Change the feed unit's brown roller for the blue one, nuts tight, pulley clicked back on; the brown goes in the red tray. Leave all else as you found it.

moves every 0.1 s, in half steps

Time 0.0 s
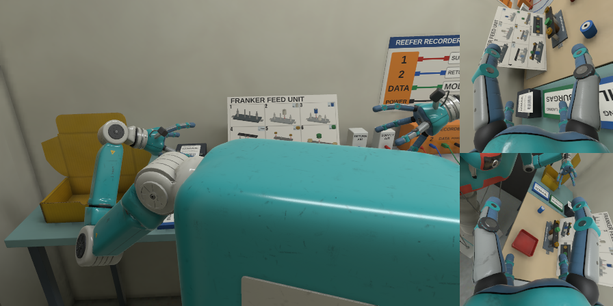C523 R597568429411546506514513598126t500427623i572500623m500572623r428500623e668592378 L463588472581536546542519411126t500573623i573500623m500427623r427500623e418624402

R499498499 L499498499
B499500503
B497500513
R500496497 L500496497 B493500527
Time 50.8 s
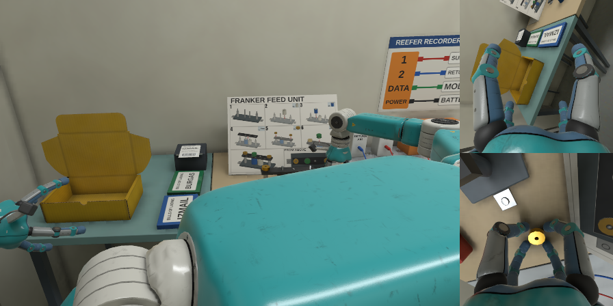C523 R591631490500600499590500543035t500476623i524500623m500524623r476500622e632572431 L410588382538536585586519453126t500573623i573500623m500427623r427500623e415624299

R499482499t500499500
R499462499
R499448499506512503500
R496442496512530505500
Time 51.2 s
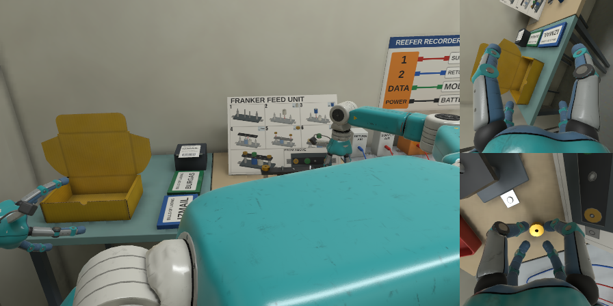C523 R590623490499600502593500537036t500475623i525500623m500525623r475500623e633569431 L410588382538536585586519453126t500573623i573500623m500427623r427500623e415624299

R488442495522556512500
R479444494531580520500
R470452494534592531500
R463460493533592538500e536502479
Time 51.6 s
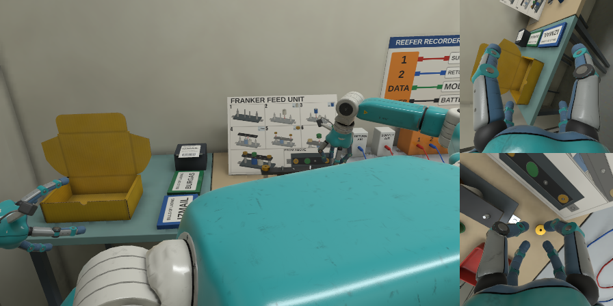C523 R585613490491596527597515480036t500475623i525500623m500525623r475500623e642565427 L410588382538536585586519453126t500573623i573500623m500427623r427500623e415624299

R456466492529590546500
R451474491522590550500
R446480491509590552500
R443484494498588552500
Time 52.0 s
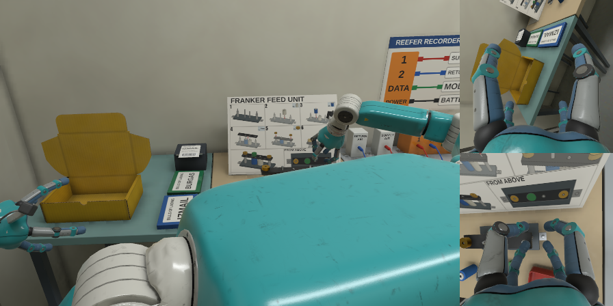C523 R573607489484586548554548431036t500475623i525500623m500525623r475500623e644567425 L410588382538536585586519453126t500573623i573500623m500427623r427500623e416623299

R443488494491588551500
R443492491487586550500
R442492493484586550500
R443496494484586550500
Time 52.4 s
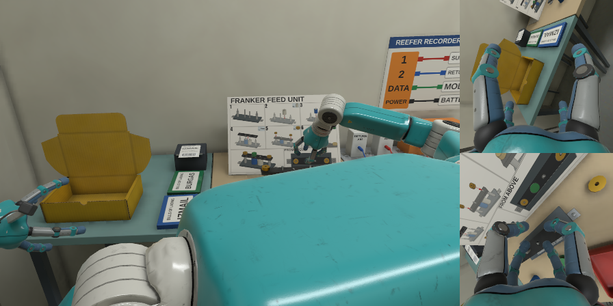C523 R561606487483585549482546413036t500475623i525500623m500525623r475500623e635573430 L410588382538536585586519453126t500573623i573500623m500427623r427500623e416623299

R443498494482586549500
R443498491481586548500
R442498493475586542500
R442498495463588537500
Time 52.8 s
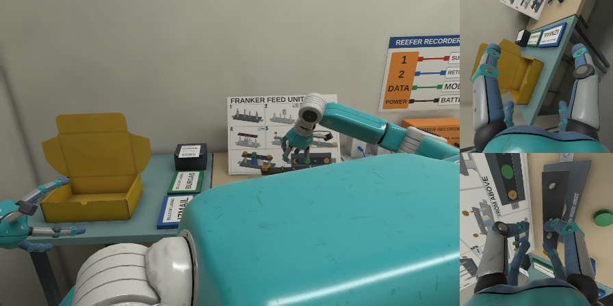C523 R548606486486589544421517441036t500475623i525500623m500525623r475500623e621579434 L410588382538536585586519453126t500573623i573500623m500427623r427500623e416623299

R442498495456592530500
R440498494451594520500
R440498494451594512500
R443500494455594505500
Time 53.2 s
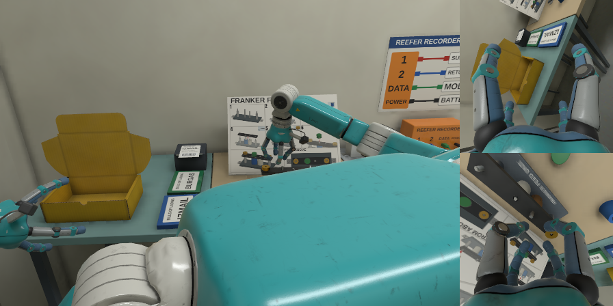C523 R537606485494598520400495497036t500475623i525500623m500525623r475500623e597576437 L410588382538536585586519453126t500573623i573500623m500427623r427500623e416623299

R450504495465582500500
R460506496474562498500
R473504497484540496500
R489502498494518497500
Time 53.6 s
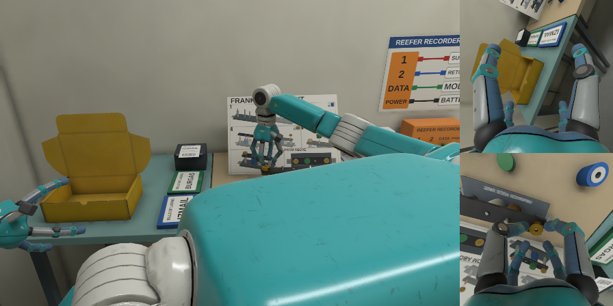C523 R528608484500600499410501544036t500475623i525500623m500525623r475500623e577569434 L410588382538536585586519453126t500573623i573500623m500427623r427500623e416623299

hold
hold
hold
R501514501
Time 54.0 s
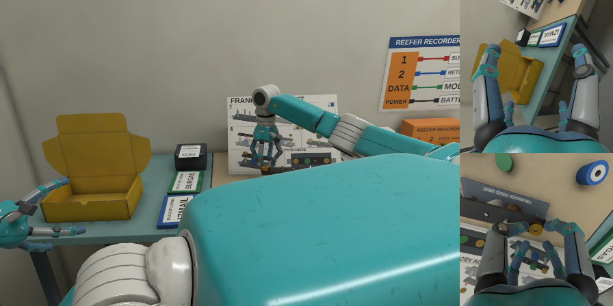C523 R528609484501600499411501546036t500475623i525500623m500525623r475500623e577569433 L410588382538536585586519453126t500573623i573500623m500427623r427500623e416623299

R503528506
R503530506
R501520501t500503500i497500500m500497500r503500500
R501510499501498501500t500510500i490500500m500490500r510500500
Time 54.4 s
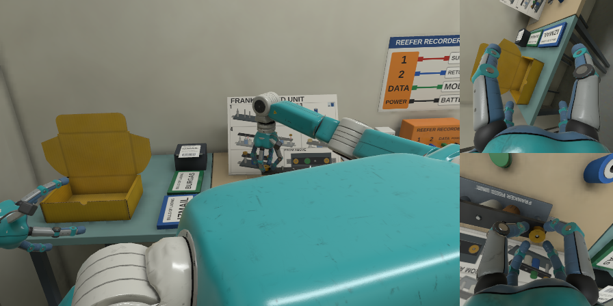C523 R528615485501600499411501546034t500477623i524500623m500524623r476500623e577572433 L410588382538536585586519453126t500573623i573500623m500427623r427500623e416623299

R501502499501496501500t500503499i495500499m500495499r504500499
R501498499500494500500t500501500i498500500m500499500r501500500
R501496499500488500500t500504500m500496500r504500500
R500496500500452500500t500503501m500497501r503500501
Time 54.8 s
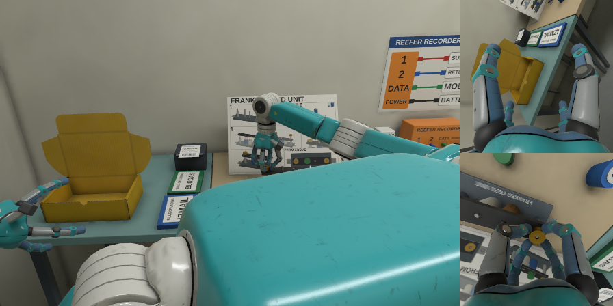C523 R528615485500600500407500537024t500482623i521500623m500519623r481500623e577572433 L410588382538536585586519453126t500573623i573500623m500427623r427500623e416623299

R501496499500412500500t500504500m500496500
R500496497500394500500t500502499i496500499m500497499r502500499
R500498500500390500500t500508496i488500495m500488494r510500495
R501496499500388500500t500510494i484500493m500484491r514500492
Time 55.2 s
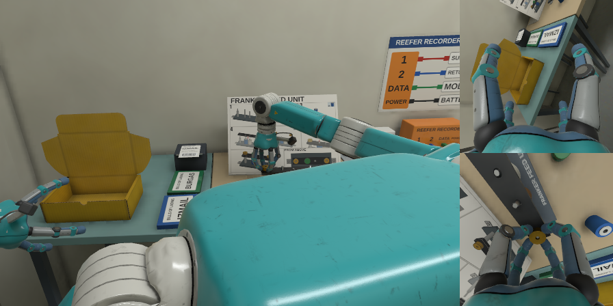C523 R528615485500600500408500460021t500483623i519500623m500518623r484500622e578571434 L410588382538536585586519453126t500573623i573500623m500427623r427500623e416623299

R501496499500388500500t500510495i486500494r513500494
R501494499500390500500t500510495i486500493m500484491r513500493
R503494500500390500500t500511494i484500492m500482490r515500492
R503494500500390500500t500512494i483500491m500480489r517500491
